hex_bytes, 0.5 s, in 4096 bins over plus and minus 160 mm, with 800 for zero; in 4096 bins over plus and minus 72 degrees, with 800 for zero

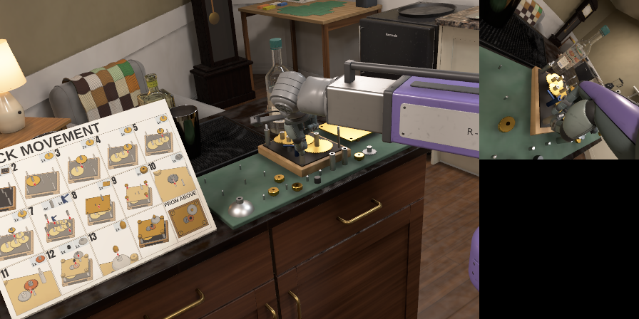R 85 518 1060, 17 98 9, 4 -10 99, 5, tips 15 36 122, 23 55 121, 6 58 122, -8 29 66, -17 31 59. Base. Camera 599, -5 45 89, 99 12 0

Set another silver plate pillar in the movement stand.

7F98017F1800800800E557F978681E80983A80880083880C8077FC804800800800800800800
